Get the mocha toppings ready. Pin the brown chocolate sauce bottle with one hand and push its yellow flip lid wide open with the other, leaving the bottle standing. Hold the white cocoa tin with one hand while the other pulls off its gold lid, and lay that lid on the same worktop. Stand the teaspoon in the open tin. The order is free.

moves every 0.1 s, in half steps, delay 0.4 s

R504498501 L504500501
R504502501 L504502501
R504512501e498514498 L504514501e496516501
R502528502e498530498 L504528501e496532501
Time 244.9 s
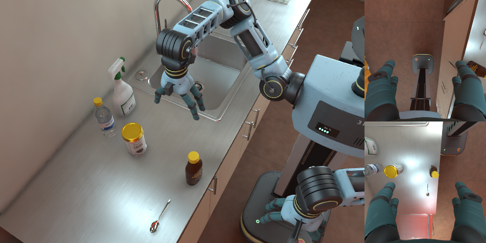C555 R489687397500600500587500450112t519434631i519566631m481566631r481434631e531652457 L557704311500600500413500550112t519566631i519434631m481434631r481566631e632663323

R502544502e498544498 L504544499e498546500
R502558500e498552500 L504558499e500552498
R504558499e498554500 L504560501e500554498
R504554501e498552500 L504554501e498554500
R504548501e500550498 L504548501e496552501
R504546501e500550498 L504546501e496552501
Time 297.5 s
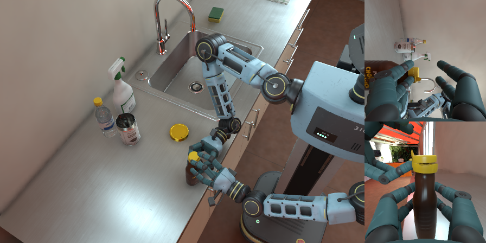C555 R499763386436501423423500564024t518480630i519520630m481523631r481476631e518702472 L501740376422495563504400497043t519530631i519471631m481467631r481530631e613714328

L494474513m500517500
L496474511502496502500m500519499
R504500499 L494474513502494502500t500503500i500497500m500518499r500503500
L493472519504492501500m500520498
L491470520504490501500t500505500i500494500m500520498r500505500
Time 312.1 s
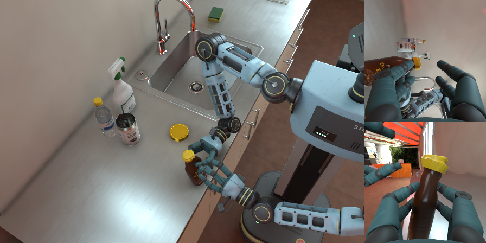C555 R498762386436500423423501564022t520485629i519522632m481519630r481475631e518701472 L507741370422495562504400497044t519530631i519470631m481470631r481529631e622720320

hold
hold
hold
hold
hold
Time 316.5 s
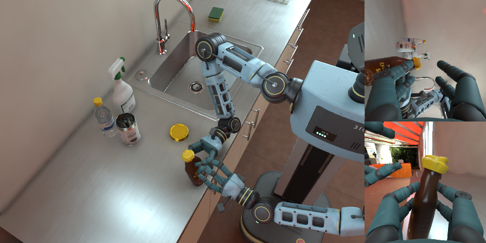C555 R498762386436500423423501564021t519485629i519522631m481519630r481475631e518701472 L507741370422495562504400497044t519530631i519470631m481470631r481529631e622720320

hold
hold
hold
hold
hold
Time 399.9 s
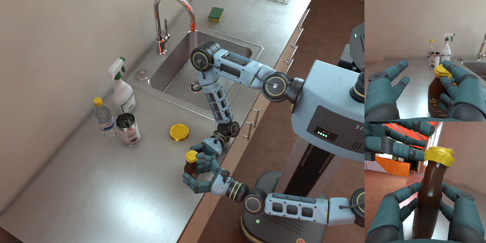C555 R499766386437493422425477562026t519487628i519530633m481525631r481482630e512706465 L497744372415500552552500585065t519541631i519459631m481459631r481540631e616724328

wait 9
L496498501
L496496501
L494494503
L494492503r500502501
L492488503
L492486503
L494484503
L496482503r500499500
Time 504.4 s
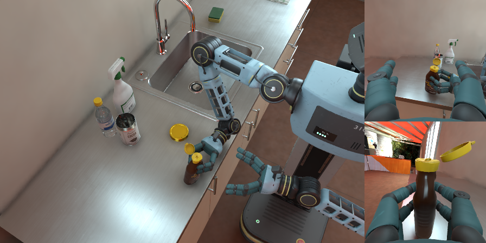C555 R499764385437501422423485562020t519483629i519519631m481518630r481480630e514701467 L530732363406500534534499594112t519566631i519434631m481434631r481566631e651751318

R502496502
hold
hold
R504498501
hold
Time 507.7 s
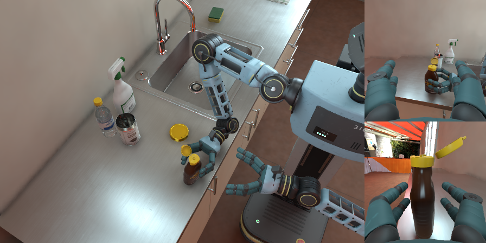C555 R497764386437504422422492563064t519460631i519540631m481540631r481460631e515699468 L530732363406500534534499594112t519566631i519434631m481434631r481566631e651751318

hold
hold
hold
hold
hold
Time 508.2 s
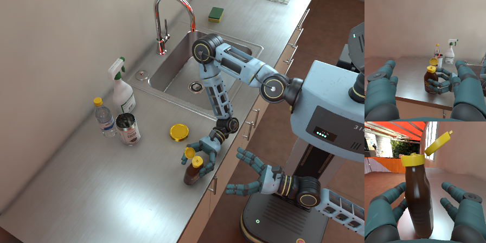C555 R497764386437504422422492563063t519460631i519539631m481540631r481460631e515699468 L530732363406500534534499594112t519566631i519434631m481434631r481566631e651751318

hold
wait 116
R502498502t500505500i500496500m500496500r500504500
R500498502i500492500m500492500r500508500
R499498504t500504500i500496500m500496500r500504500
R499498504t500507499i500490499m500490499r500510499
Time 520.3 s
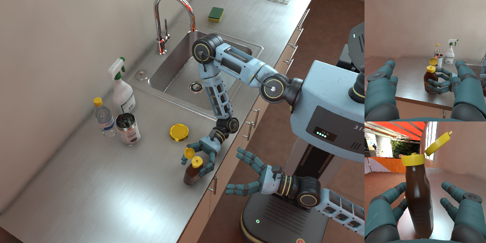C555 R497764386437504422422492563063t519460631i519539631m481540631r481460631e515699468 L530732363406500534534499594112t519566631i519434631m481434631r481566631e651751318

R499498504t500501500i500501500m500501500r500499500
R499498504t500499500
R497498505
R497500507r500498500
hold
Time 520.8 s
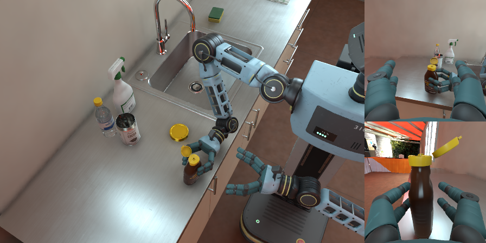C555 R497764386437504422422492563048t519468630i519531631m481532631r481468631e515699468 L530732363406500534534499594112t519566631i519434631m481434631r481566631e651751318

R501498504
R500498502
hold
hold
Rt500496500i500504500m500504500r500496500
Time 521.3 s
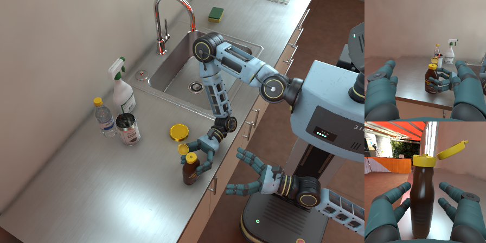C555 R496764387437504422422492562053t519465631i519535631m481535631r481465631e515698469 L530732363406500534534499594112t519566631i519434631m481434631r481566631e651751318

hold
hold
R504498501i500502500
hold
R504498499
R504498499
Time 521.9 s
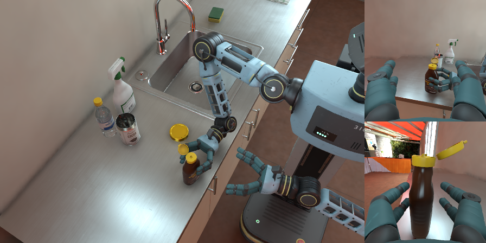C555 R495764387437504422422492563060t519462631i519538631m481538631r481462631e515698469 L530732363406500534534499594112t519566631i519434631m481434631r481566631e651751318

hold
R504498499
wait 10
Rt500499500i500501500m500501500
Rt500487500i500513500m500513500r500487500
R504500501t500475500i500525500m500524500r500475500
Rt500477500i500525500m500525500r500475500
R504498499t500485499
hold
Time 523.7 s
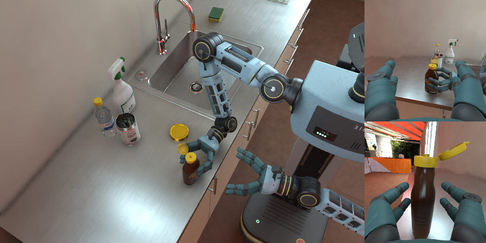C555 R496764387437504422422492563061t519461631i519539631m481539631r481461631e515698469 L530732363406500534534499594112t519566631i519434631m481434631r481566631e651751318

Rt500498500
hold
hold
hold
R504500499
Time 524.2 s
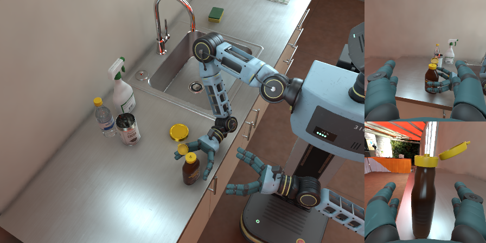C555 R496764387437504422422492563112t519435631i519565631m481565631r481435631e515698468 L530732363406500534534499594112t519566631i519434631m481434631r481566631e651751318

R506500499
hold
R506498501
hold
R509496506
R515496514
R520496523
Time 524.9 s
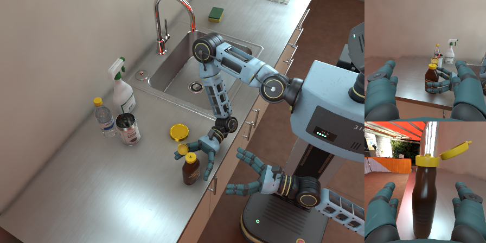C555 R496764387437504422422492563112t519434631i519566631m481566631r481434631e515699468 L530732363406500534534499594112t519566631i519434631m481434631r481566631e651751318

R526494530
R531492537
R536492542
R541490548
R544490551
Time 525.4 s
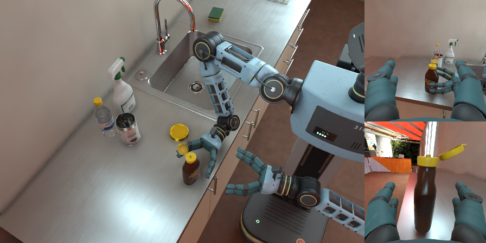C555 R499764389437504422422492563112t519434631i519566631m481566631r481434631e516698469 L530732363406500534534499594112t519566631i519434631m481434631r481566631e651751318

R544488551
R541488550
R534490541
R526492530
R517494517
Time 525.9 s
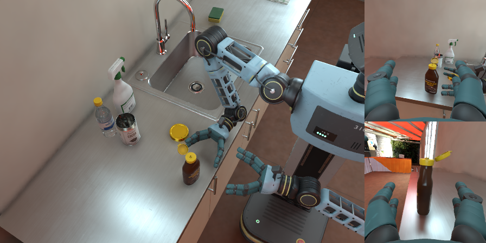C555 R507762400437504422422492563112t519434631i519566631m481566631r481434631e517694470 L530732363406500534534499594112t519566631i519434631m481434631r481566631e651751318

hold
R505498503
hold
hold
hold
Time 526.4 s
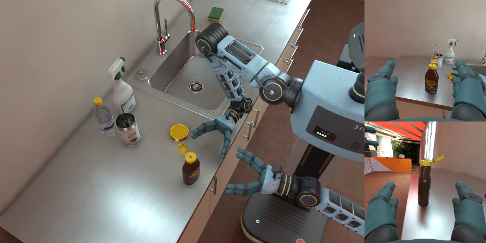C555 R513761407437504422422492563112t519434631i519566631m481566631r481434631e518691470 L530732363406500534534499594112t519566631i519434631m481434631r481566631e651751318

hold
R504500499
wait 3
R494500511500502498500
R486500523499508496500
R471500544497514494500
R458500560497520492500
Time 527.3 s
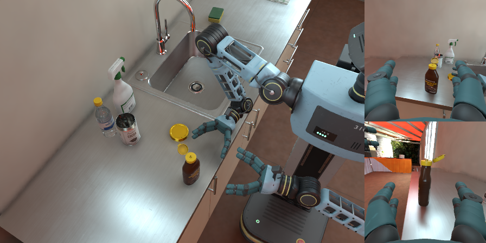C555 R513761407437504422422492563112t519434631i519566631m481566631r481434631e518691470 L530732363406500534534499594112t519566631i519434631m481434631r481566631e651751318

R445500571496526491500
R440502572498528490500
R430504565498532490500
R423506556501536492500
R417506549503540491500
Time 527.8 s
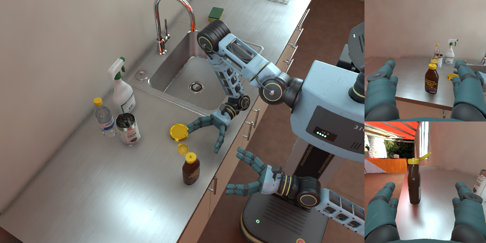C555 R507761415431505428428497569112t519434631i519566631m481566631r481434631e519689470 L530732363406500534534499594112t519566631i519434631m481434631r481566631e651751318

R414508544505540491500e523486514
R411510538505540491500
R410510532505538491500
R409512524505536491500
R407514514505534493500
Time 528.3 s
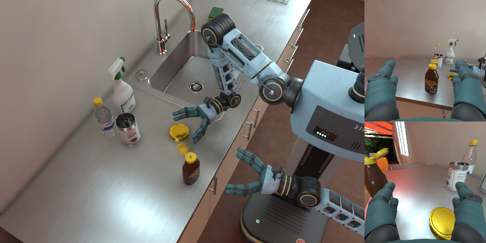C555 R489763429415511448448501585112t519434631i519566631m481566631r481434631e523683472 L530732363406500534534499594112t519566631i519434631m481434631r481566631e651751318

R410514508503530493500
R418512504503526493500
R433510502501522494500
R455506500501516496500
R476502500
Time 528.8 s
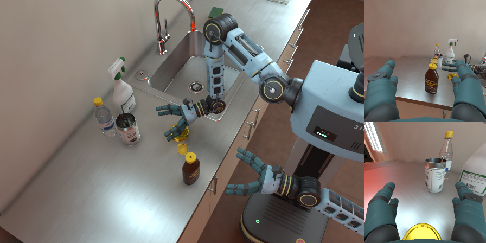C555 R467766435405517473473500596112t519434631i519566631m481566631r481434631e525683474 L530732363406500534534499594112t519566631i519434631m481434631r481566631e651751318

hold
hold
hold
R492500499t500506500i500495500m500495500r500505500
R479504498
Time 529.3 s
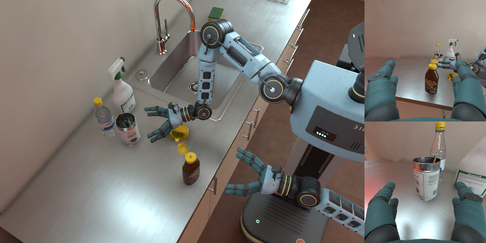C555 R455768436403521486485500599112t519434631i519566631m481566631r481434631e522687473 L530732363406500534534499594112t519566631i519434631m481434631r481566631e651751318

R457506495t500505500i500495500m500495500r500505500
R440510492t500505500i500495500m500495500r500505500
R432510492t500505500i500495500m500495500r500505500e485528495
R434510493t500505500i500496500m500496500r500504500
R444506494i500496500m500496500r500504500
R454504494t500505501i500492501m500492501r500508501
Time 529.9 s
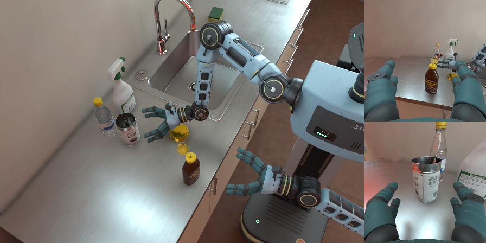C555 R451769436403521486485500599105t519440631i519561631m481561631r481439631e521688472 L530732363406500534534499594112t519566631i519434631m481434631r481566631e651751318

R467502496t500504500i500496500m500496500r500504500
R477502496t500511500i500489500m500489500r500511500
Rt500510499i500490499m500490499r500510499
Rt500511499i500490499m500490499r500510499
R502498500t500500499i500503500m500498500r500504500
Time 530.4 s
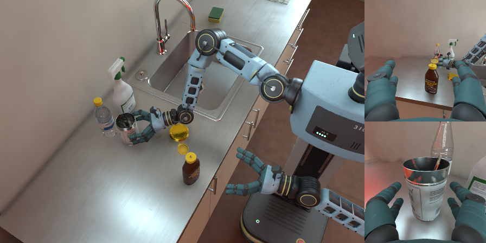C555 R437771434403521486486500599091t519447631i519554632m481554632r481446632e518694470 L530732363406501534534499594112t519566631i519434631m481434631r481566631e651751318

Rt500506500i500491500m500491500r500509500
Rt500516499i500474498m500475498r500523498
Rt500526497i500460493m500461493r500537493
Rt500526496i500460492m500460492r500538492
R504496499i500461492
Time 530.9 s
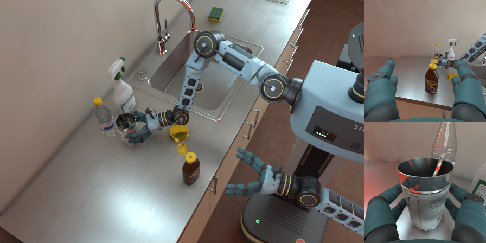C555 R433772433403521486486500599073t519457631i519546631m481546631r481456631e517695469 L530732363406500534534499594112t519566631i519434631m481434631r481566631e651751318

R506492497
R507490495
R510490488
R515490483
R518492476
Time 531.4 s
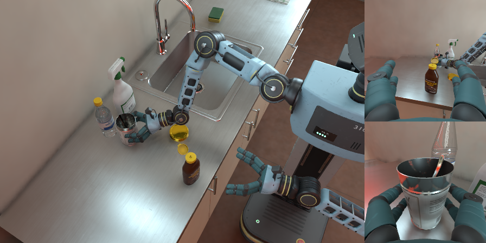C555 R433772433403521486486500599069t519458631i519544631m481544631r481457631e517695469 L530732363406500534534499594112t519566631i519434631m481434631r481566631e651751318

R520494474
R516498477
R515502481
R510504488
R507506495
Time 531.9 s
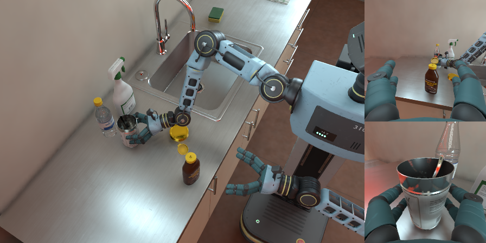C555 R435770430403521486486500599069t519458631i519544631m481544631r481457631e517695470 L530732363406500534534499594112t519566631i519434631m481434631r481566631e651751318

hold
hold
hold
Rt500513499i500480498m500480498r500520498
Rt500499500i500501500m500499500r500499500
